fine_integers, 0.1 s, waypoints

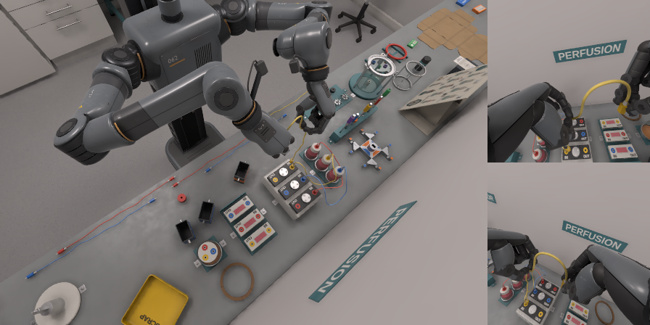R 584 -26 1267, -3 40 -92, 100 8 1, 0, tips 15 37 123, 24 56 127, 6 42 120, -14 43 56. L 585 77 1229, 4 -43 -90, -96 -26 8, 0, tips 18 -39 108, 24 -51 110, 6 -45 65, -13 -42 58. Base. Camera 723 -299 1780, -27 29 -92, 63 77 6
58369,-2615,126737,-19099,-20662,-4069,0,1509,3713,12251,2426,5621,12651,560,4161,12016,-1354,4258,5611,58542,7725,122916,22175,-16739,4267,0,1756,-3872,10828,2423,-5075,10982,560,-4504,6490,-1345,-4198,5800,0,0,0

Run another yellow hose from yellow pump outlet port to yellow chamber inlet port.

58610,-2351,131828,-19517,-20257,-4408,0,2601,8344,9308,2128,1942,10638,560,2606,10813,-1341,4262,5603,58738,7828,122675,21406,-16110,5006,0,1794,-4331,10575,2423,-4493,10630,560,-4505,6481,-1322,-4080,5882,-1,0,-3
